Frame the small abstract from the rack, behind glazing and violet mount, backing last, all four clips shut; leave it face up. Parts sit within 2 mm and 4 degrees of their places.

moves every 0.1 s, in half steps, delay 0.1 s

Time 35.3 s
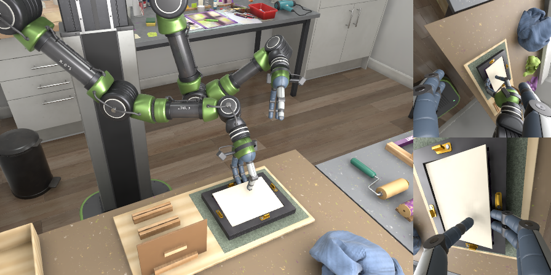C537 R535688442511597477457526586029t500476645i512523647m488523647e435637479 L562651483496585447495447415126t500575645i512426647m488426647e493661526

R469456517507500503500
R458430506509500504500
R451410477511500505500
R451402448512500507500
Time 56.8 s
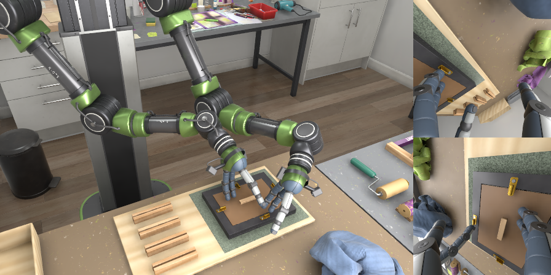C537 R532681420531585457449553567126t500425645i512571648m488571648e422647474 L548677399456582463493455411126t500575645i512426646m488426646e512648491

L501516483504512515500
Ri500508497m500510496 L501526494
Rm500510496 L497524507
Rm500511496 L494514515
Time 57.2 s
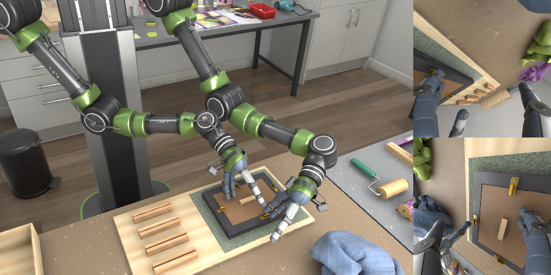C537 R532681419531585457449553567126t500425645i512573647m488572647e422647474 L548679395441576471490458410126t500575645i512426646m488426646e519641484

Ri500508497 L492504523
Rm500511495 L493502525
Ri500508496m500511495 L494500528
Rm500511495 L492502529i500493498
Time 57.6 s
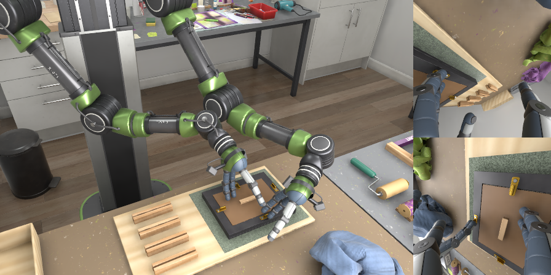C537 R532681419532585457449553567126t500425645i512573647m488573648e421647474 L548681397442576471489457410126t500575645i512432648m488426646e517643487

Rm500511495 L483502523501500503500i500490497
Ri500508497m500512495 L475502513i500487496
L469502502i500485494
L466502494i500485494
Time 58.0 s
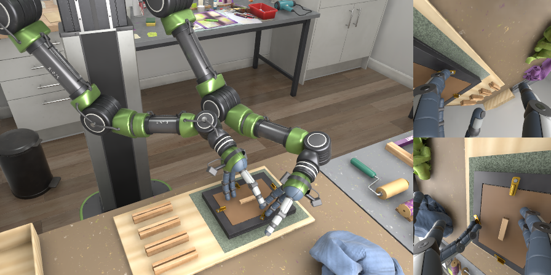C537 R532681419532585457449553567126t500425645i512574646m488573647e421647474 L546681401442576471488457411126t500575645i512434650m488426646e515646489

Rm500512494 L467502490i500490495
L467502490
L466502492i500498499
L472502494i500503502
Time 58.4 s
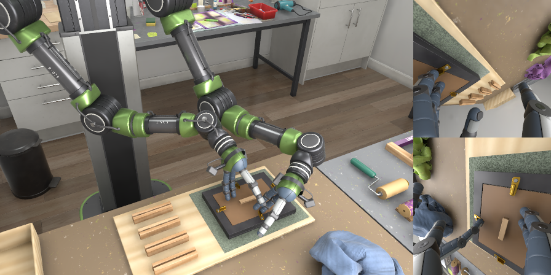C537 R532681419532585457449553567126t500425645i512574647m488573647e421647474 L542681400442576471488457410126t500575645i512419643m488426646e512647490

L493500506i500507504
Ri500508496m500513494 L514498519i500512506
L524484519i500516508
L524472515i500515507
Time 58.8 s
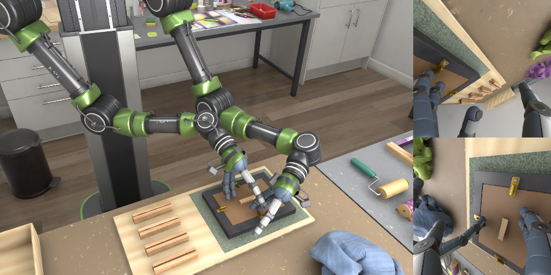C537 R532681419531585457449553567126t500425645i512574647m488573647e422647474 L539681400442576472488458410126t500575645i512415641m488426646e511648490

L515474506i500512505
L507486503i500503501
Rm500514493 Li500498499
hold
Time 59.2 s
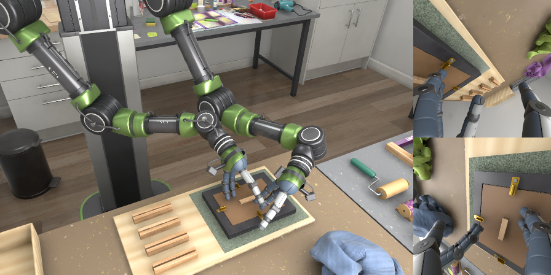C537 R532681419532585457449553567126t500425645i512574646m488573647e421647474 L542677402441576471489458410126t500575645i512430648m488426646e512648491

L500500500i500497499
hold
Rm500514494
L501502498
Rm500515494 L503502497
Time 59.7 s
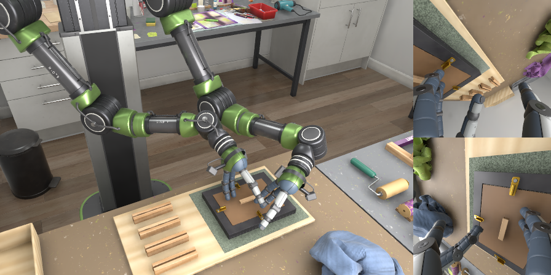C537 R532681419531585457449553567126t500425645i512574646m488573646e422647474 L542677402441576471489458410126t500575645i512426647m488426646e512648491

hold
Rm500515493
L502502501
Ri500505498m500515492
Rm500515492
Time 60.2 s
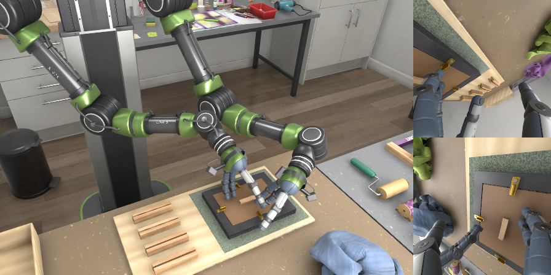C537 R532681419532585457449553567126t500425645i512576646m488573648e421647474 L543677402441576471489458410126t500575645i512426647m488426646e513647491

L504500506
Ri500504499 L509500515500498500500
Rm500516492 L520502535500494500500
L533502558500490500500
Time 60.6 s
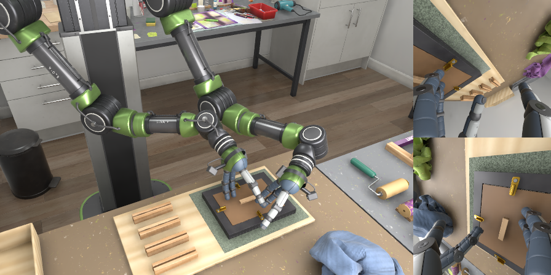C537 R532681419531585457449553567126t500425645i512576646m488574647e422647474 L544677403441576471490458410126t500575645i512426647m488426646e513647491

Ri500504499 L547504582500486500500
Ri500503498 L555504594500484500500
Ri500503498m500514493 L557504599502484501500
Rm500513493 L556504596502484501500
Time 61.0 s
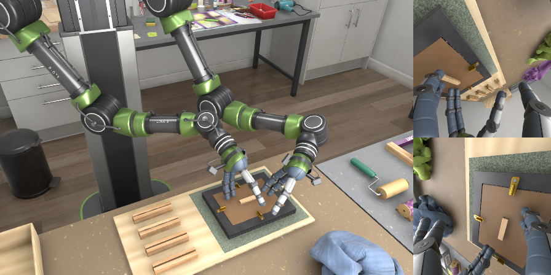C537 R532681419531585457449553567126t500425645i512575646m488575646e422647474 L552677417444576466497457410126t500575645i512426647m488426646e512651498

L548504584502486501500
Ri500502499 L537502564500490500500
Ri500502500 L524508541500494500500
Rm500513494 L511522520
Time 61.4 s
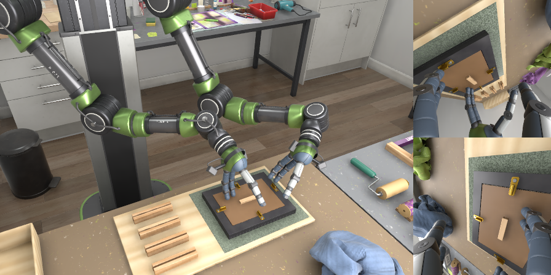C537 R532681419531585457449553568126t500425645i512575646m488575646e422647474 L560678431447576462505458410126t500575645i512426647m488426646e512653506

Ri500502500m500512494 L500528504
Ri500502500 L487520494
Ri500501500m500511495 L480508485
L479502478
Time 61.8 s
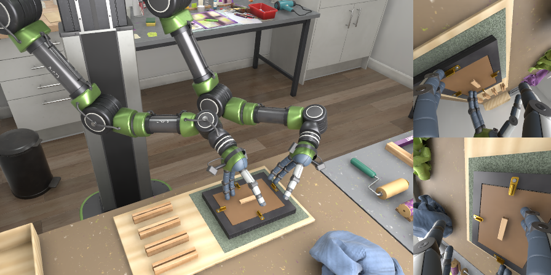C537 R532681419531585457448553568126t500425645i512575647m488577645e422647474 L559681432447576462505458410126t500575645i512426647m488426646e511653507

Rm500509496 L483502473
Rm500508497 L485502469i500503501
L484502467i500507503
Ri500501499m500507497 L482502466i500511504
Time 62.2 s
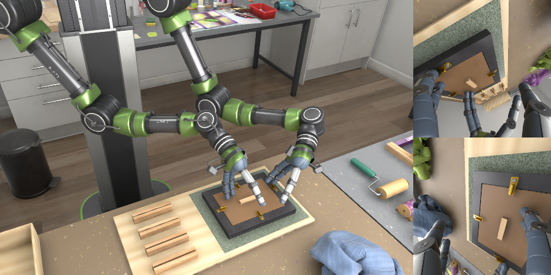C537 R532681419531585457448553567126t500425645i512574647m488577645e422647474 L557681428447576462505458409126t500575645i512417642m488426646e510654506

L481502468i500515506
Rm500506497 L485502469i500519508
L490502474i500522509
L495502476i500523509
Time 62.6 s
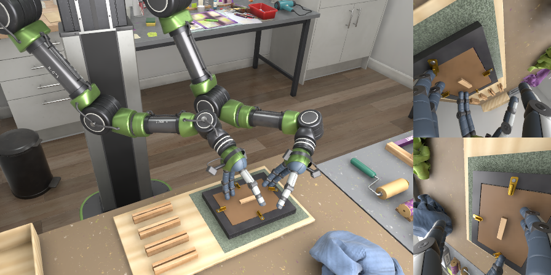C537 R532681420532585458448553568126t500425645i512574647m488576646e421647474 L554681424447576463505459409126t500575645i512415641m488426646e509654504

Rm500506498 L496502479i500524509
Rm500505498 L495500481i500525509
Ri500502499 L497500492i500525509
Rm500505498 L501498512i500527510
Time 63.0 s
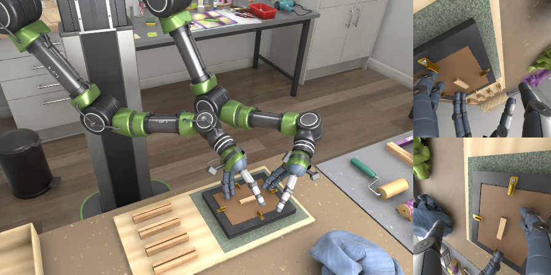C537 R532681420532585458448553568126t500425645i512574647m488575646e421647474 L553681421447576463505459409126t500575645i512418643m488426646e509653503

R495532498 L503492528i500529510
R495522498m500505499 L501478527i500527509
R491504496m500504499 L500470520497498497500i500522506
R486476496489504491500 L504476517495496491500i500514503
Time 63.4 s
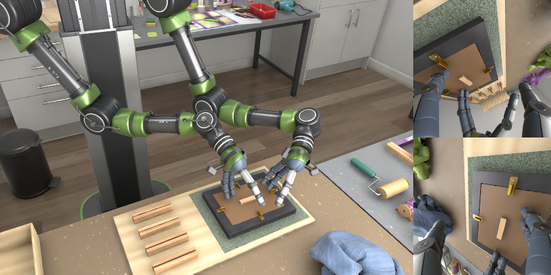C537 R532681420532585458449553568126t500425645i512575646m488576646e421647474 L553679425447576462506458409125t500575645i512440651m488426646e508654505

R466460494487496490500i500499500 L508488526491492485500i500489497
R428462490484482486500i500499501m500501499 L511492535486488477500i500481494
R396480489484472486500m500497501 L512492542482484470500i500482494
R385496489486468487500m500496501 L516492544482480466500
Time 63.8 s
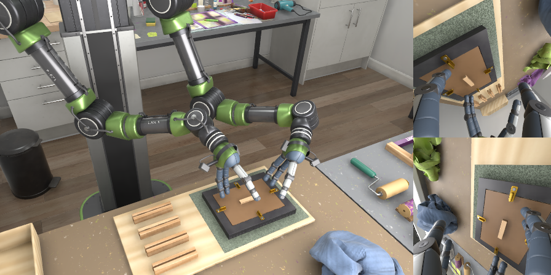C537 R525676418538581455448559562126t500425645i512575646m488578645e415652475 L556677429457578455506453412126t500575645i512433649m488426646e504657509

R402498490488472488500m500497501 L518494543482480466500
R432500492491480492500 L520498544484480467500
R459502495494488493500 L523500543483480469500
R481500498497494497500 L522500545483480469500i500499500
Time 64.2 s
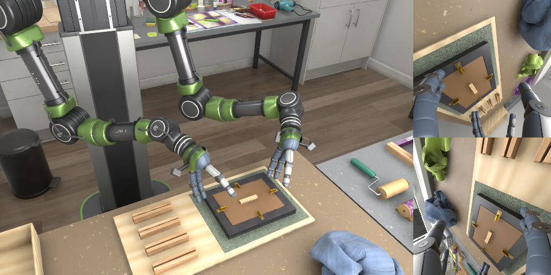C537 R511676417549576456443565550126t500425645i512574647m488575646e393660477 L559676435476580444506444417126t500575645i512427647m488426646e494660516

L517498540483482469500
L512496533485486474500
L509498524491490481500
hold
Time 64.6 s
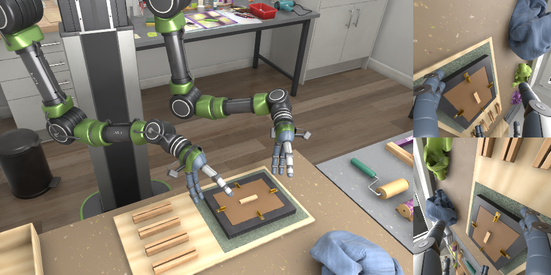C537 R509676416551574457443567548126t500425645i512574647m488575646e390661478 L563676442497576435503435424126t500575645i512426646m488426646e484662521

hold
hold
R497500501 L497500501500498500500
hold
hold
